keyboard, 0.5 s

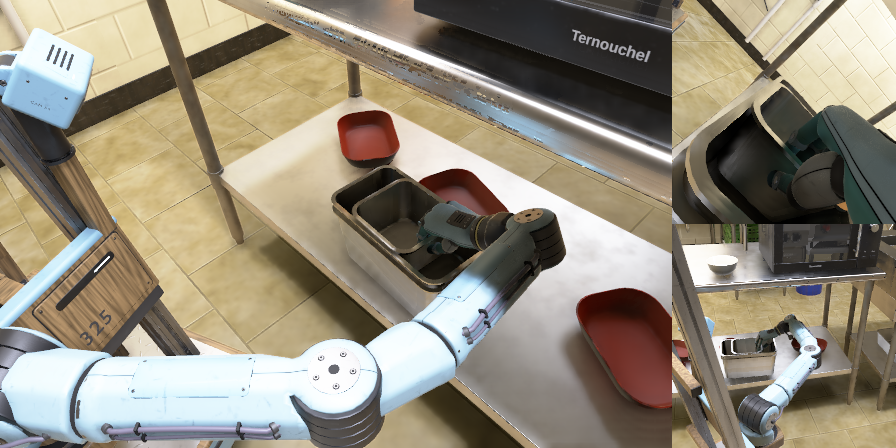R 106 713 636, -22 91 36, -70 -40 59, 0, tips 16 40 124, 21 54 126, 3 51 125, -12 50 121, -28 49 109. Camera 866, -7 71 70, 100 10 0

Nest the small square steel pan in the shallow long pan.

> a1 z12 thumb 0 -13 1 index 0 13 1 middle 0 11 1 ring 0 10 0 little 0 10 0
